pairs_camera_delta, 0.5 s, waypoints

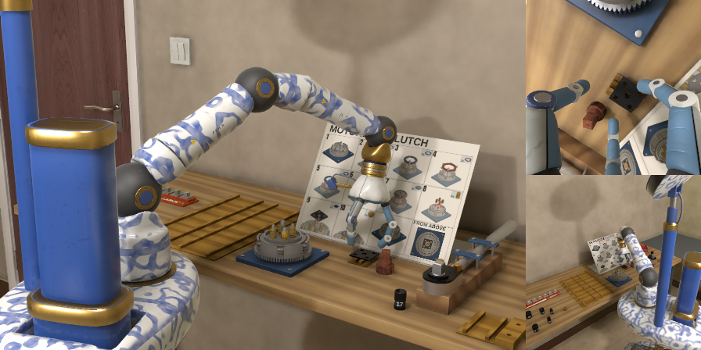R 229 148 1753, -16 98 8, 60 3 80, 74, tips 0 -45 147, 39 22 146, -39 22 146. Base. Camera 693, 0 -96 -28

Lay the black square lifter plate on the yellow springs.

position x=+0 y=+35 z=+12 rotation rx=+0.1 ry=+0.0 rz=+0.0 grip=+1 thumb thumb_x=+0 thumb_y=+1 thumb_z=+0 index index_x=-1 index_y=+0 index_z=+1 middle middle_x=+1 middle_y=+0 middle_z=+1
